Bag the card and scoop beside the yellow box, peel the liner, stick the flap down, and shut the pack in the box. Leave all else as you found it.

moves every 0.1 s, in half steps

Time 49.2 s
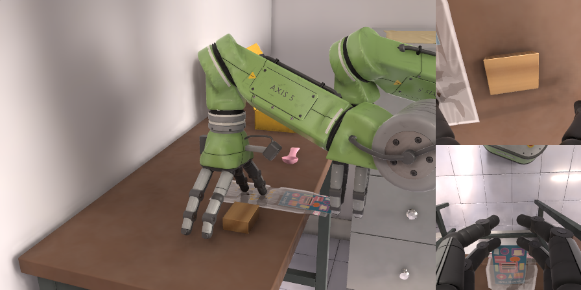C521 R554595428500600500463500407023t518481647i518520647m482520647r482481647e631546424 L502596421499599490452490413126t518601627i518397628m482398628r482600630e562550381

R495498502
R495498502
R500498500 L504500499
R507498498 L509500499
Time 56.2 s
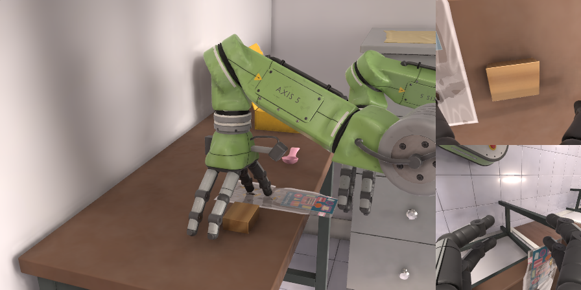C521 R561603440482587453468450420071t518474647i518561647m482561647r482474647e642554435 L504596421498599490452490413126t518601627i518397628m482397628r482600630e564551380

hold
R497500501
R495500502
R493498502
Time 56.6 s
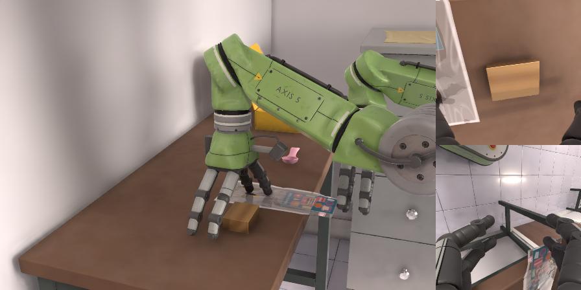C521 R561603440482586453468450420071t518474647i518561647m482561647r482474647e641554436 L504596421498599490452490413126t518601627i518397628m482398629r482600630e564551380

R495498502
R495498502
R495500502
hold
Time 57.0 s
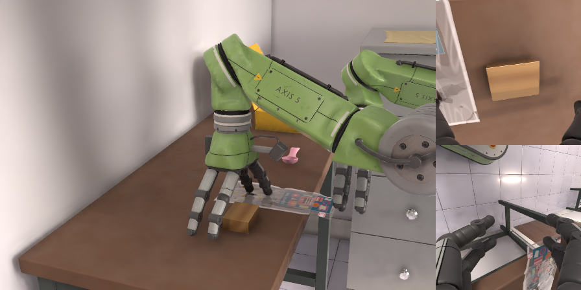C521 R559603441482586453468450420071t518474647i518561647m482561647r482474647e640554436 L504596421499599490452491413126t518601627i518397628m482398629r482600630e564551380

Lm500499499
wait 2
R497498501
R495498502
R492498504
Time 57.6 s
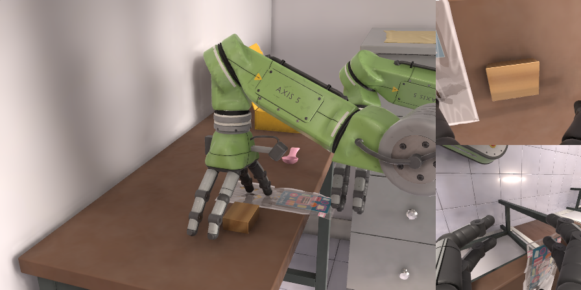C521 R558603441482587453468450420071t518474647i518561647m482561647r482474647e639554437 L504596421499599490452490413126t518601627i518397628m482398628r482600630e564551380

R493498502
R493498502
R493498502
hold
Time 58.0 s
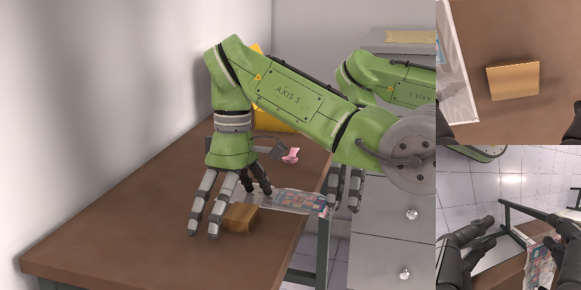C521 R557602442482587453468450419071t518474647i518561647m482561647r482474647e637553438 L504596421499599490452490413126t518601627i518397628m482398628r482600630e564551380

hold
R502498501
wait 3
R510496497i500495500m500495500
R517490495i500489500m500489500
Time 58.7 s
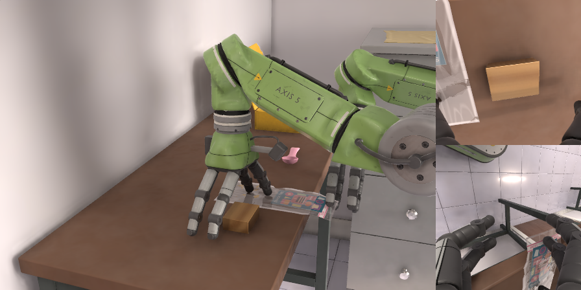C521 R557602442482587453468450420070t518474647i518560647m482560647r482474647e638553437 L504596421499599490452490413126t518601627i518397628m482398628r482600630e564551380

R520470498i500489500m500488500
R517448506i500489500m500488500
R514438514i500488500m500488500 L497500501
R510442519500498500500i500488500m500488500 L493498502
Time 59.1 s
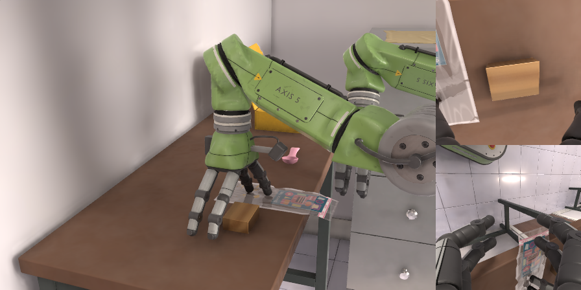C521 R560593443481587454468450419056t518474647i518546647m482545647r482474647e640550437 L504596421499599490452491413126t518601627i518397628m482398628r482600630e564551380

R500456523504486501500i500488500m500488500 L495496502
R493472527509474505500i500488500m500488500 L498494499
R487484530511466506500i500488500m500488500 L500492500
R485490531513462507500t500505499i500495499m500495499r500507499 L503490499
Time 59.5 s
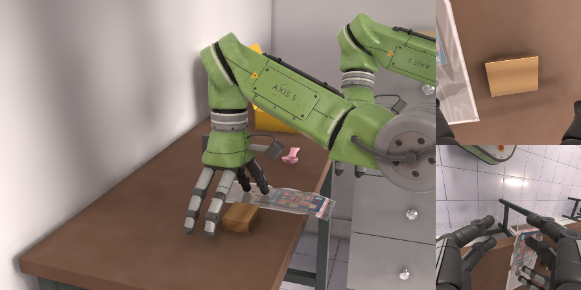C521 R559587449486588455483453413042t518474647i518531647m482531647r482474647e635545441 L503595421498599489452490413126t518601627i518397628m482398629r482600630e563550381

R484492533513462507500t500513496i500485496m500485496r500519494 L503486499
R484494534513464507500t500499500i500497500m500498500r500499500 L501484498m500499500
R484494534513464507500t500495501m500500501 L493480502502498505500
R484494534513462507500 L483480507504496508500
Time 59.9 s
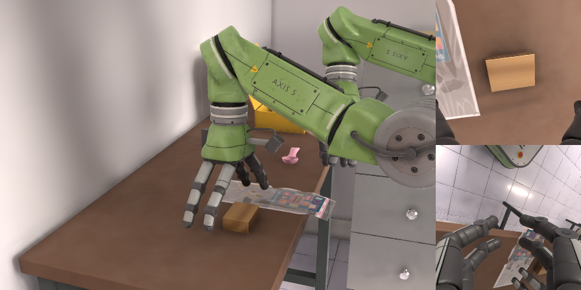C521 R556586455493591459506460409029t518479645i518523645m482523645r482482645e627541445 L503593421498599489452490413126t518601627i518397628m482397628r482600630e563549381

R484492533513462507500 L469488510506492513500m500501500
R484492533514464507500 L457498513509490516500
R484494533514464507500 L450504514512490519500
R484492533513464507500e472480513 L452504515512490519500e494504500
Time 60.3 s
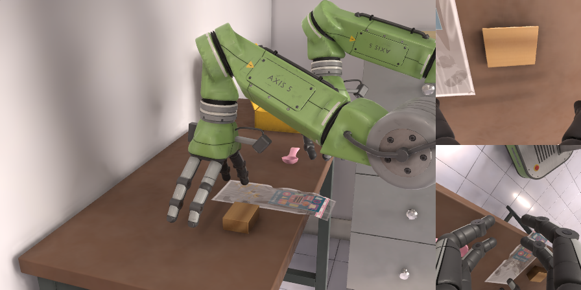C521 R552585463499595467536470412035t518474646i518526647m482526647r482474646e620538448 L494591424488599495459491409126t518601627i518397629m482399629r482600630e561550382

R485492535513464507500 L467510510507492515500
R485492535512464508500 L486516504503496510500
R486494533512462508500 L497518501
R486492533514462507500 L502512501
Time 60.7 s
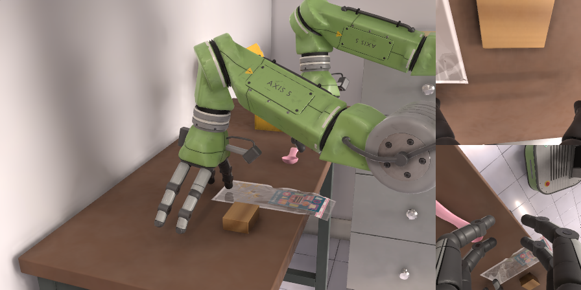C521 R548584471502597475559479422035t518474646i518526647m482526647r482474646e615535451 L489595426481598498463491408126t518601627i518397629m482399629r482600630e561551381

R484492533514464507500 L503506499502500501500
R484492533513464507500
R484492533513464507500
R486492533512464508500 Li500502501
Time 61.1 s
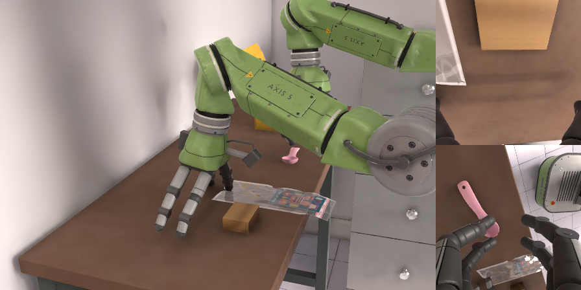C521 R545583478504599485579488440035t518474646i518526647m482526647r482474646e610534453 L489595426481598499463492407126t518601627i518396628m482399629r482600630e561551381

R486494533512462508500
R486494533512462508500
R486492533514464507500
R487492531513466507500
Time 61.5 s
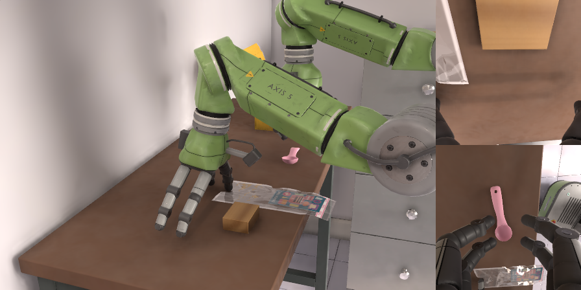C521 R541582486501600494593497462035t518474646i518526647m482526647r482474646e608534454 L489595426481598499463492407126t518601627i518398629m482399629r482600630e561551381

R491494518507478505500
hold
hold
R503498499502500501500
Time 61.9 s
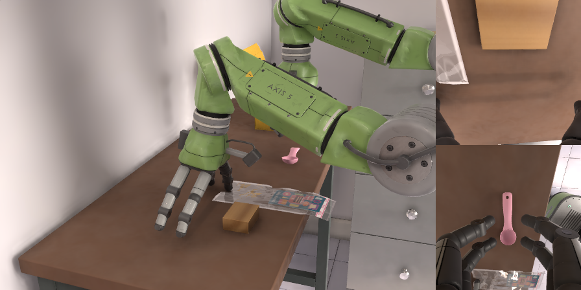C521 R540581489500600497596499471035t518474646i518526647m482526647r482474646e607534455 L489595426481598499463492407126t518601627i518399629m482399629r482600630e561551381

Li500499499
hold
R503502499
R503516499
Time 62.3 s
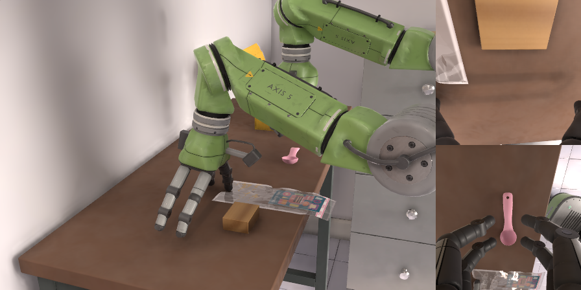C521 R540581489500600498596500472035t518474646i518526647m482526647r482474646e607534455 L489595426481598499463492407126t518601627i518398629m482399629r482600630e561551381

R502530501 Li500499499
R501538503500502500500
R501538503
R502532501
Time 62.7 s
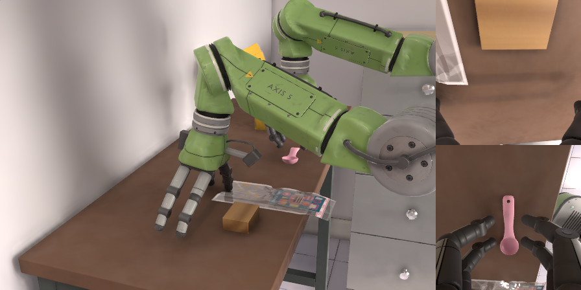C521 R539589489500600498596499471035t518474646i518526647m482526647r482474646e607536455 L489595426481598499463492407126t518601627i518398629m482399629r482600630e561551381

R502524501 Li500499499
R502516501
R503514499
R503508499
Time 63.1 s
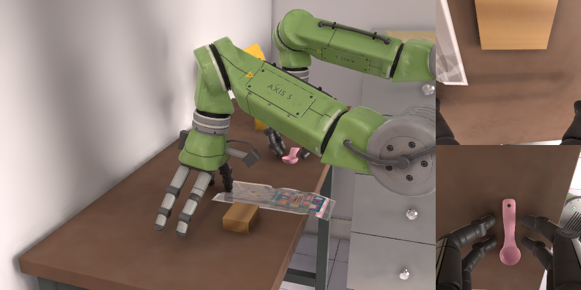C521 R539593489500600498596499471035t518474646i518526647m482526647r482474646e608538455 L489595426481598499463492407126t518601627i518398629m482399629r482600630e561551381

hold
hold
hold
R504500499t500503500i500497500m500497500r500503500
Rt500509500i500492500m500491500r500509500 Li500498499
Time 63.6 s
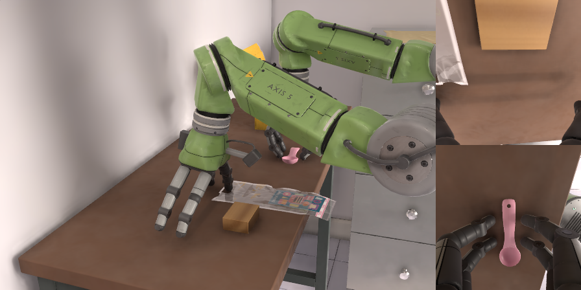C521 R539593489500600498596500471033t518476646i518525646m482524647r482475646e608538455 L489595426481598499463492407126t518601627i518398629m482399629r482600630e561551381

Rt500512500i500489500m500488500r500512500
Rt500503500i500498500m500498500r500502500 L502498501
Rt500504499i500493498m500493498r500507498 Li500501501
Rt500506497i500490496m500490496r500510496 Li500502501
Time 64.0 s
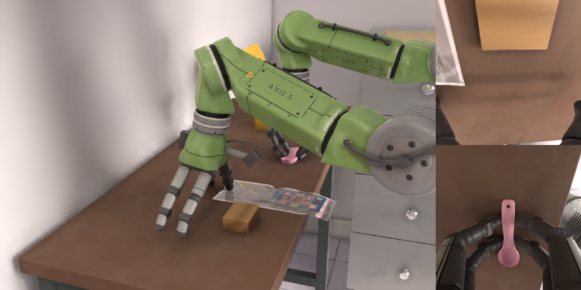C521 R539594489500600498596500471016t518484646i518516645m482517646r482483646e608538455 L489595426481598499463492407126t518601627i518396627m482399629r482600630e561551381

Rt500507498i500489497m500489497r500511497 Li500502501
Ri500493498m500490497 Li500502501
Li500502501
Rr500509497
Rt500504498i500495498m500492497r500508497
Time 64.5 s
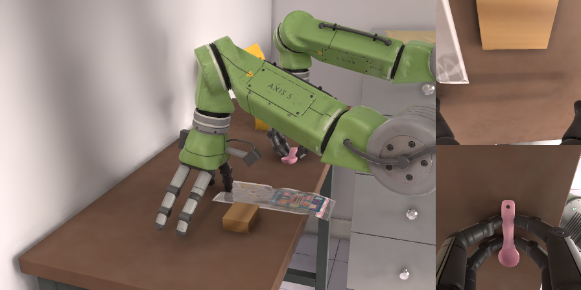C521 R539594489500600498596500471013t518486646i518515645m482516646r482484646e608538455 L489595426481598499463492407126t518601627i518399630m482399629r482600630e561551381

Rt500502499i500496499m500494498r500506498
R503496499
R503482499 Li500499498
R503466497 Li500498498
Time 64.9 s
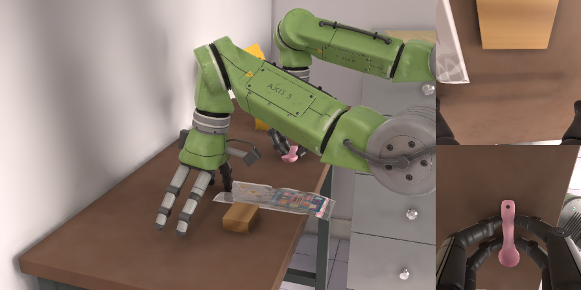C521 R539591489500600498596500471014t518485646i518515645m482516646r482484646e608538455 L489595426481598499463492407126t518601627i518400630m482399629r482600630e561551381

R505458493500502500500
R507466486500506500500 Li500496497
R512478472501518498500
R518488462502530494500 Li500497497
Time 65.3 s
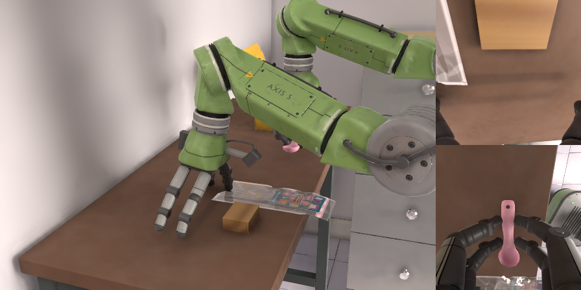C521 R541586486500600499593499462014t518485646i518515645m482516646r482484646e609538453 L489595426481598499463492407126t518601627i518397628m482399629r482600630e561551381

R521496452502536494500
R521500448502538494500t500504499i500495498m500492497r500508497
R521502446502538494500t500505499i500494498m500491497r500509497
R521502448502536494500i500493498m500490497
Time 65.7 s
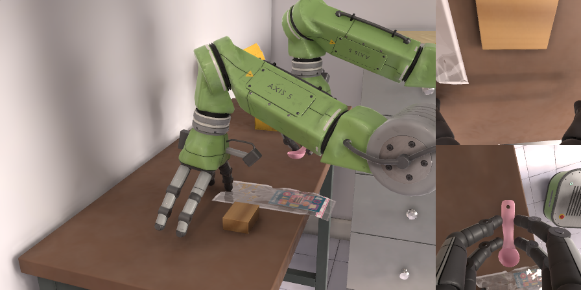C521 R545586475503600500579497439013t518486646i518515645m482516646r482484646e612541447 L489595426481598499463492407126t518601627i518398629m482399629r482600630e561551381

R522502449500536494500 Li500497497
R522502449500538494500
R521502448502538494500
R521502448502538494500e516484474 Le499500502
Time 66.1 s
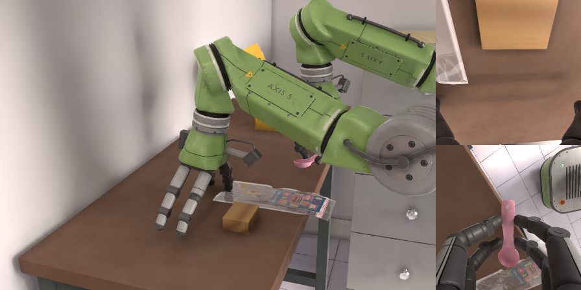C521 R549586464507600500560496420013t518485646i518515646m482515646r482484646e615542441 L489595426481598499463492407126t518601627i518398629m482399629r482600630e561551381

R521500448502538494500e518476474 Li500497497e499502502
R522500449502538494500
R522504449502536494500 Li500496497
R521502448500536494500
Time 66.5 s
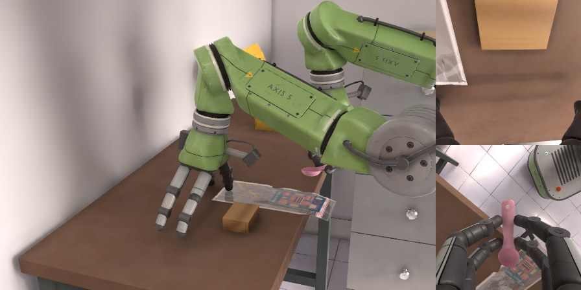C521 R553587453511599500536496407013t518485646i518515646m482515646r482484646e620539435 L489595426481598499463492407126t518601627i518396627m482399629r482600630e561552381

R521502448500538494500 Li500498498
R521500448502538494500 Li500502502
R522502449502536494500 Li500503502
R522502449502536494500
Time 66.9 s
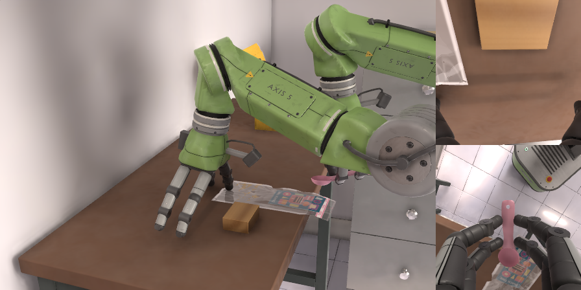C521 R557587442514599498510496401013t518485646i518515646m482515646r482484646e623536430 L489595426481598499463492407126t518601627i518397628m482399629r482600630e561552381

R522502450502538494500 Li500502501
R521502448502538494500
R521502448502536494500
R522502450502536494500e514480486 Le499502502
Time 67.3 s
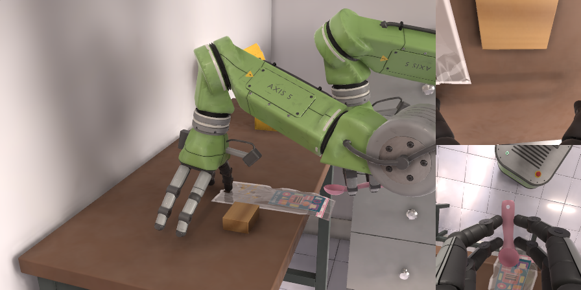C521 R561588432517598496483499402013t518485646i518515646m482515646r482484646e627534426 L489595426481598499463492407126t518601627i518399629m482399629r482600630e561552381

R522500450499538496500
R521500452499536496500 Li500499499
R513500469501522496500 Li500498499
hold
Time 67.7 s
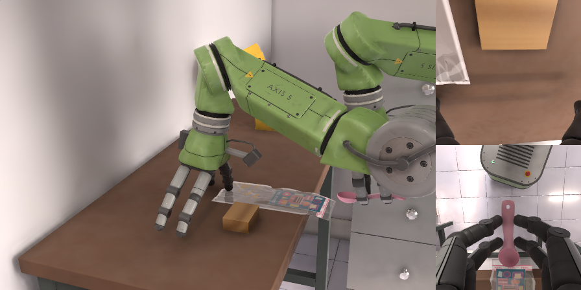C521 R564588424519598493463500407013t518485646i518515646m482515646r482484646e630531424 L489595426481598499463492407126t518601627i518397628m482399629r482600630e561552381

Rt500504498i500495498m500492497r500508497 Li500499499
Rt500503499i500496499m500494498r500506498
hold
Li500501501
R496504501
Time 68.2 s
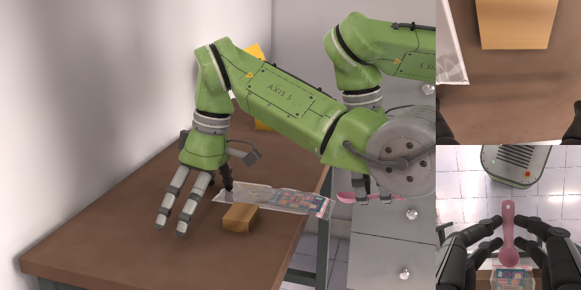C521 R564588424519598493463500407014t518485646i518515646m482516646r482484646e630531424 L489595426481598499463492407126t518601627i518397628m482399629r482600630e561552381

R483510505498498499500
R479516505499496497500
R483518505499498497500
R492518504499500497500e482512504
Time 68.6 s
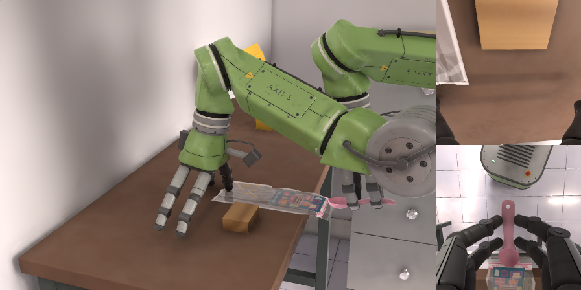C521 R560591424521597492465500406014t518485646i518515646m482516646r482484646e625531424 L489595426481598499463492407126t518601627i518397628m482399629r482600630e561552381

R497514503e490514503 Li500502501
R499512502
R499510502
R500510500
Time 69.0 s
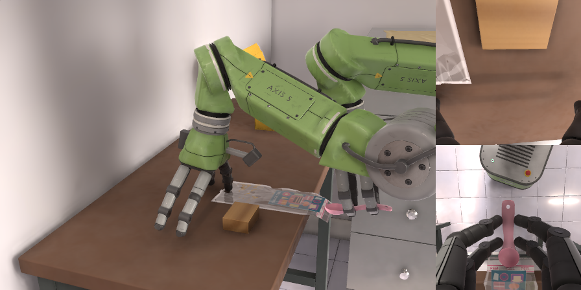C521 R560594425521597492464500407014t518485646i518515646m482516646r482484646e623534425 L489595426481598499463492407126t518601627i518399630m482399629r482600630e560553381

hold
R502500501 Li500499499
hold
Li500498499
hold
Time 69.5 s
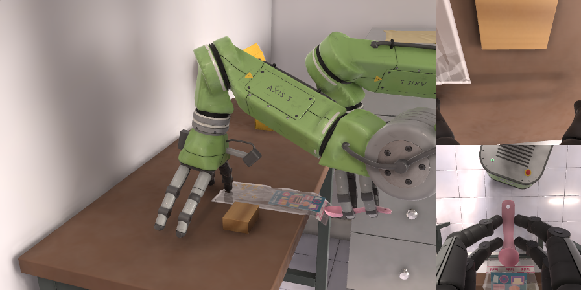C521 R560595425521597492464500407014t518485646i518515646m482516646r482484646e623534425 L489595426481598499463492407126t518601627i518398629m482399629r482600630e560553381

Li500499499
R499498502
R497498503
R495498502 Li500501500
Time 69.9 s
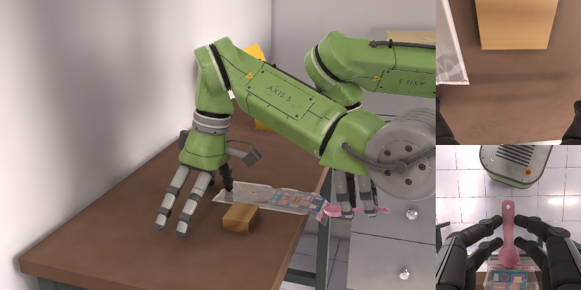C521 R559595425521597492464500407014t518485646i518515646m482516646r482484646e623534425 L489595426481598499463492407126t518601627i518397628m482399629r482600630e561553381

R495498502
R495498502
R495498502
R495500502 Li500498498
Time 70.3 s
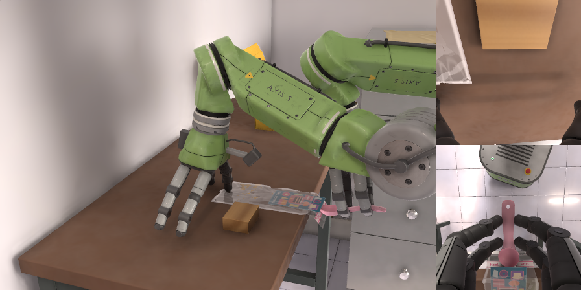C521 R557595426521597492464500407014t518485646i518515646m482516646r482484646e621534425 L489595426481598499463492407126t518601627i518400630m482399629r482600630e560553381

R495500502 Li500497498
R497498503
Li500497498
hold
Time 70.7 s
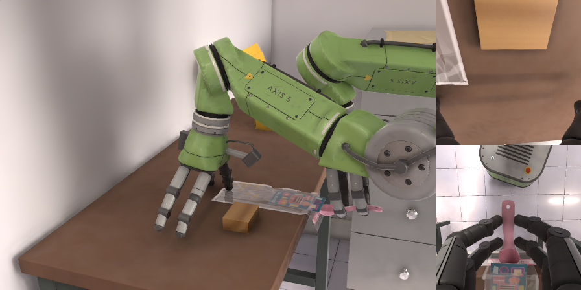C521 R556595426521597492464500407014t518485646i518515646m482516646r482484646e620533425 L489596426481598499463492407126t518601627i518396627m482399629r482600630e561553381

hold
R503496499 Li500502501
R503492499
R503490499 Li500502501
R504492499
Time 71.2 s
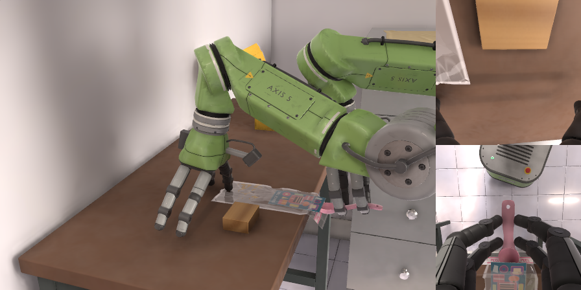C521 R556594426521597492464500407014t518485646i518515646m482516646r482484646e620533425 L489595426481598499463492407126t518601627i518398629m482399629r482600630e561553381

R502492501
R502492501
hold
Li500499499
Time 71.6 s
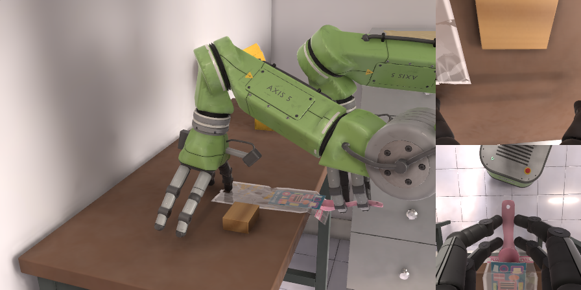C521 R556593426521597492464500407014t518485646i518515646m482516646r482484646e620532425 L489595426481598499463492407126t518601627i518398629m482399629r482600630e560553381

hold
Li500498499
R502498501
R500494500
R499492502
R497492503 Li500501501
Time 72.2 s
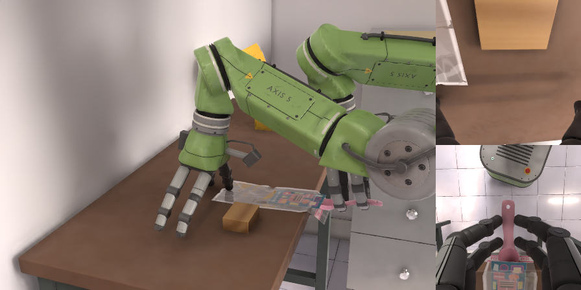C521 R556592426521597492464500407014t518485646i518515646m482516646r482484646e620531425 L489595426481598499463492407126t518601627i518396627m482399629r482600630e561553381

R497494503 Li500502501
R495496502
R495496502501500503500 Li500502501
hold
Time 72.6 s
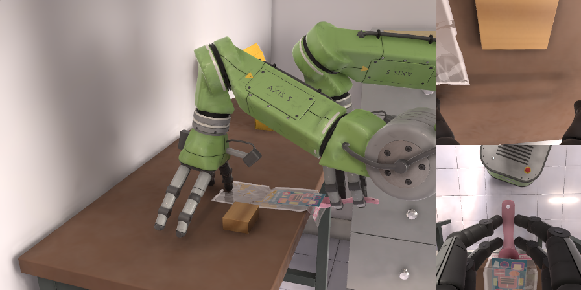C521 R555592427521597492464500407014t518485646i518515646m482516646r482484646e619531426 L489595426481598499463492407126t518601627i518397628m482399629r482600630e561553381

Li500501500
hold
hold
hold
R499498502 Li500498498
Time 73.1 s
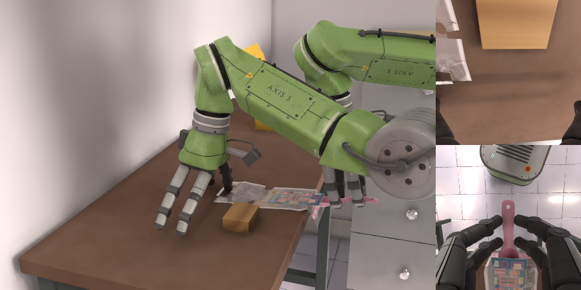C521 R554591427520598492464500407014t518485646i518515646m482516646r482484646e619531426 L489595426481598499463492407126t518601627i518400630m482399629r482600630e560553381

R497498501 Li500497498
R497498503 Li500497497
R497498503 Li500497497
R497498503 Li500498498
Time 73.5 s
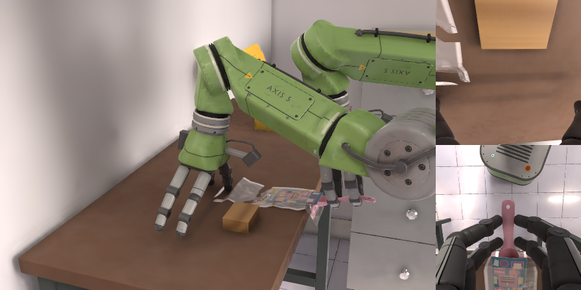C521 R553591427520598492464500407014t518485646i518515646m482516646r482484646e618531426 L489595426481598499463492407126t518601627i518399629m482399629r482600630e560553381

R497498501501500503500
hold
hold
R495498502 L497500501i500497497
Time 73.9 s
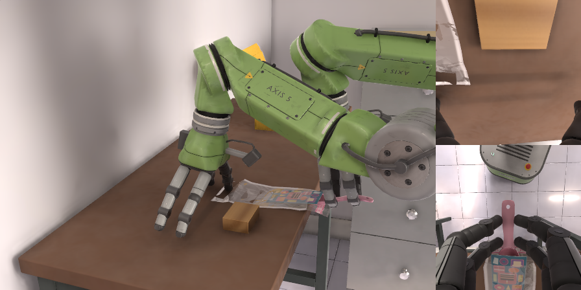C521 R552591428520598493465500407014t518485646i518515646m482516646r482484646e617531426 L489595426481598499463492407126t518601627i518398629m482399629r482600630e560553381

R487498506 L492498504499500502500
R482498509 L490498505
R482500509 L489498507499500504500
R485500507 L490498505501500504500
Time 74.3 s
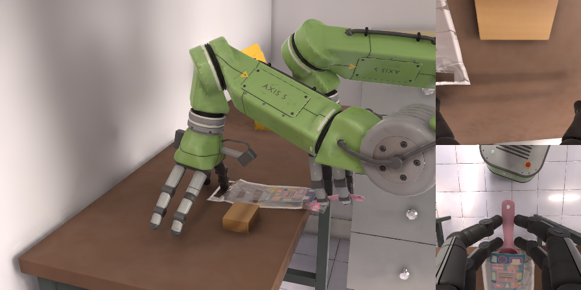C521 R549591429520598493465500407014t518485646i518515646m482516646r482484646e614530427 L486595427480598499463492407126t518601627i518398629m482399629r482600630e559552382

R487498508501500503500 L490498505
R485498507t500504498i500494498m500493497r500507498 L490498505
R483498507 L490498505499500504500i500497497
R485500507499500502500 L490498505
